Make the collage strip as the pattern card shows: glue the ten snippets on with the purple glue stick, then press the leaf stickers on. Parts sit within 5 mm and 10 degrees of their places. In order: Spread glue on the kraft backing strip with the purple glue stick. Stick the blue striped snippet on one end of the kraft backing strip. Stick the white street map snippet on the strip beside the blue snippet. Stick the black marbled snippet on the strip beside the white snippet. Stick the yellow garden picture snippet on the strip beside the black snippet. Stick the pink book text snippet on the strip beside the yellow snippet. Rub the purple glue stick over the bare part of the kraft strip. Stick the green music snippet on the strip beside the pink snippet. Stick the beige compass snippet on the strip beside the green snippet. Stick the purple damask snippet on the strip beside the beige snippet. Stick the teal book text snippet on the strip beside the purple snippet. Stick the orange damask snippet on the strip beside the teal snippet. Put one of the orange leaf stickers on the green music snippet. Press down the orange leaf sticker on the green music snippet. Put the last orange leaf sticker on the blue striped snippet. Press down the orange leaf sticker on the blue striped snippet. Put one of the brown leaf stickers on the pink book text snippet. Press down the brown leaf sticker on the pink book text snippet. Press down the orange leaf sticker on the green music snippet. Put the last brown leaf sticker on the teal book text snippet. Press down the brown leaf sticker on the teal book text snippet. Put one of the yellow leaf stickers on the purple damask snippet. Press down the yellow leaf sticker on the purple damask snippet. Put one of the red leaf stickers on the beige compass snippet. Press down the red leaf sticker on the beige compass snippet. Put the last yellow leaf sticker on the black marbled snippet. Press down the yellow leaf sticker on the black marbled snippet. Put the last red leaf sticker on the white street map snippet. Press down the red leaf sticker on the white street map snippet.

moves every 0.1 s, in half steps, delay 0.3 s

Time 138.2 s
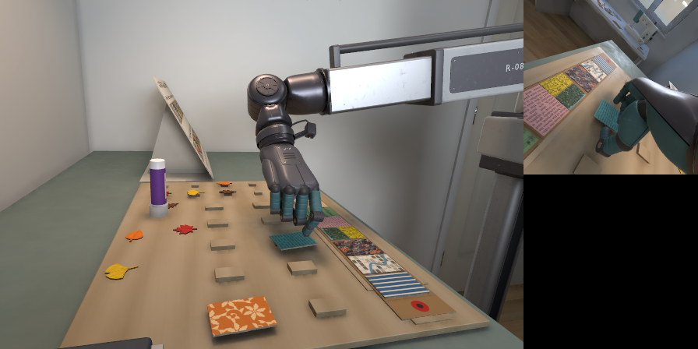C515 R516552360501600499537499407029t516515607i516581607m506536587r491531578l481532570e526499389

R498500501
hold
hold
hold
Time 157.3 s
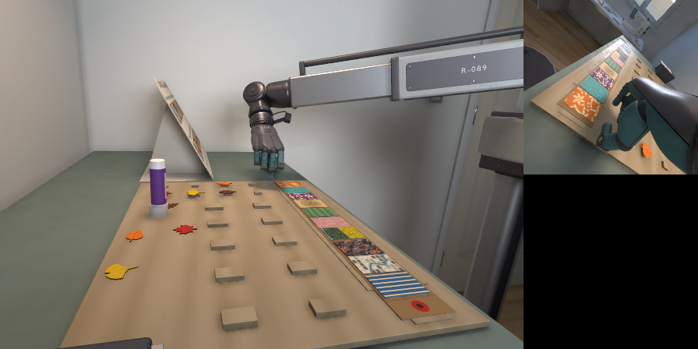C515 R507551438501600497527497404017t517522605i517573605m507536586r491532578l482532570e521499458

R418506482t500497501
R439512486
R463522491501502502500
R484522495
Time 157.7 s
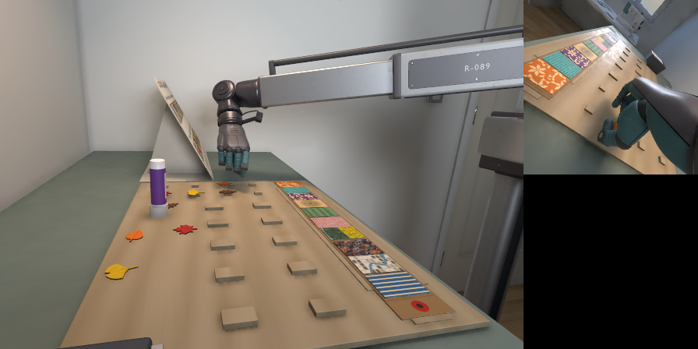C515 R485552433502600496524496403013t517525604i517570605m506536586r492531578l482532570e498500454

hold
R499502498
hold
hold
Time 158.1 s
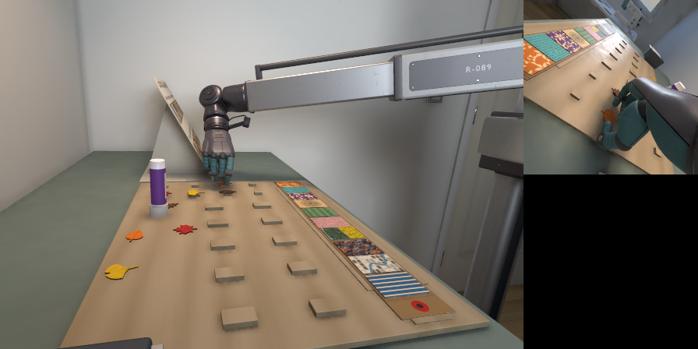C515 R480555432501600497523497403015t517524604i517572605m506537587r492531579l482532570e493503453

hold
R498506501500498500500t500504500i500497500
R500510503500494500500t501505500i501495500
R500508503
Rt500503500i500495500
Ri500495500
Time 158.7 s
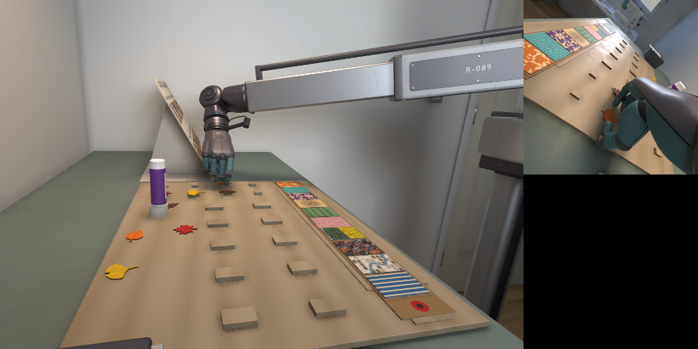C515 R480556432501600497524497403013t517525604i517570605m506537587r492531579l482532570e493504453

Rt500502500i501495499
Rt500498499i500499499
Rt500500498i500498498m500499499r500500498l500500499
Rt500502498i500496498m501498496r500499496l501499497
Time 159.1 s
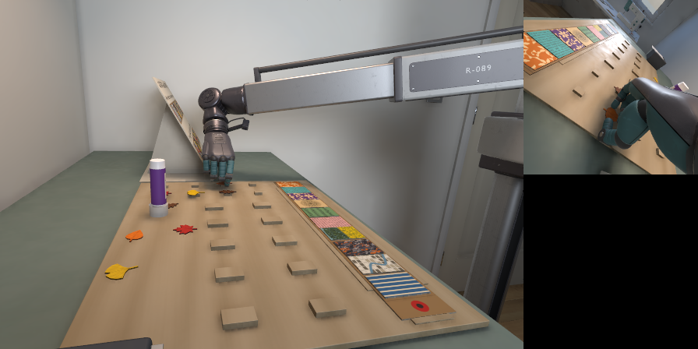C515 R480557432501600497526497403006t517529604i518565605m506537587r492531579l482532570e493504453

Rl502499496
Rt501504500i501496499m500498496r500499496l502500496
Rt500503499m500498496r500499496l502500496
Rm500498496r500499496l501499496
R500500497m500499496r500499496l501499496
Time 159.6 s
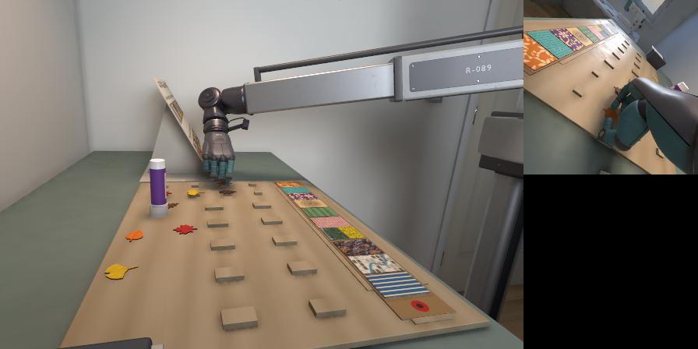C515 R480557432501600497526497403004t518530604i518563604m507535583r492530575l483531566e492504454

R500498497m500499496r500499496
R500494497i500496498m500499496r500499496
R500490497m500499496r500499496l500501499
R500486500t500502499m500500497r500500497
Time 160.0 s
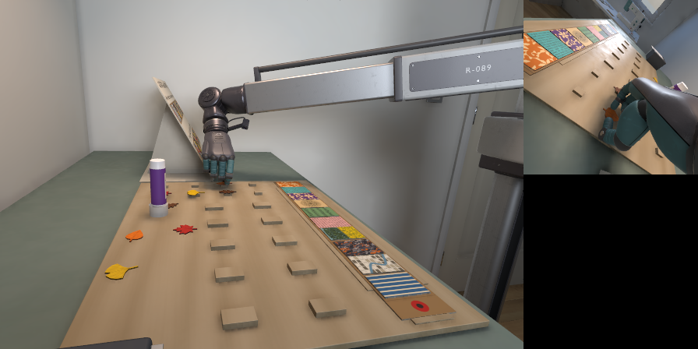C515 R480556432501600497526497403003t518530604i519563605m507533578r492529571l484530561e492504454

R500486500t500501500i501496499m500501500l500501502
Rm500501502r500501500
R499498498i501496498m500501503l500500503
Rm500501503r500501500l500500503
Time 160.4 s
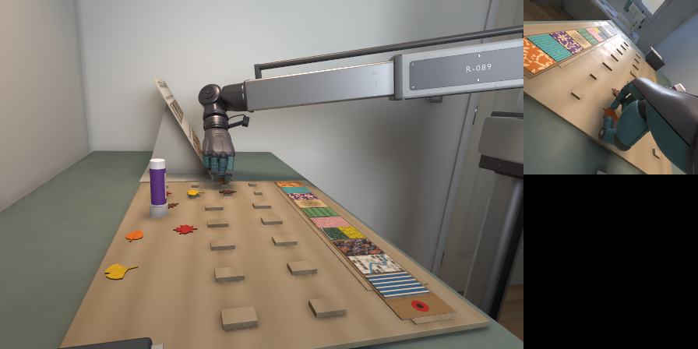C515 R480554432501600497526497403001t518531604i518563605m507532574r492529568l483531559e493502453

hold
hold
R510494493
R521490481
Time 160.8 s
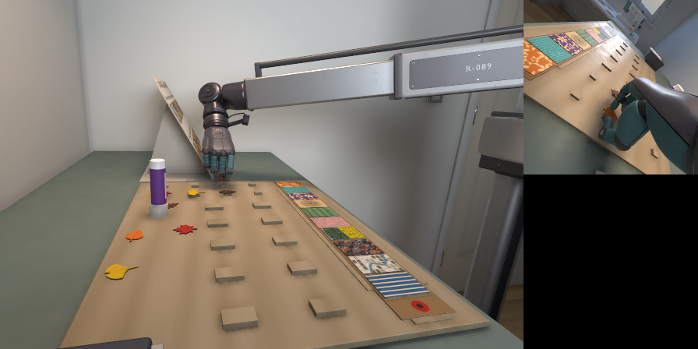C515 R480553432501600497526497403002t518531604i519563605m507534577r492530570l483531562e493501453

R539490468
R553494457
R567498446502502499500
R578500438
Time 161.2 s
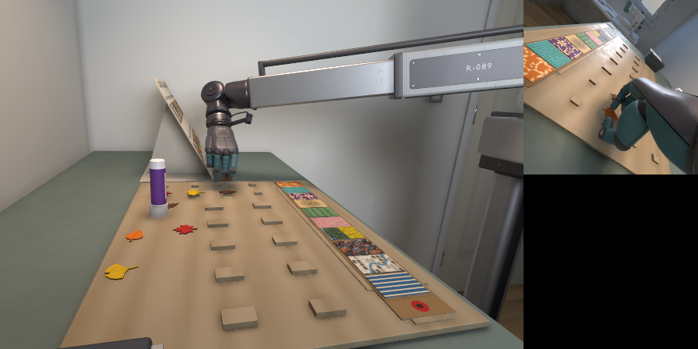C515 R483552430501600497526497403002t518531604i519563605m507534578r492530570l483531562e495500452

R583500434
R583500434501502502500
R584500432
R582498433
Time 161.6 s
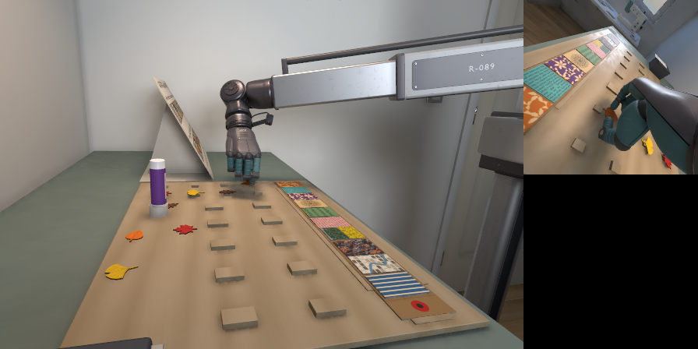C515 R500552417501600498525498403002t518531604i519563605m507534578r492530570l483531562e513499439

R580498437502500499500
R575500440
R567502446t499502499i500495498r499500499
R555502456499502498500m500500499
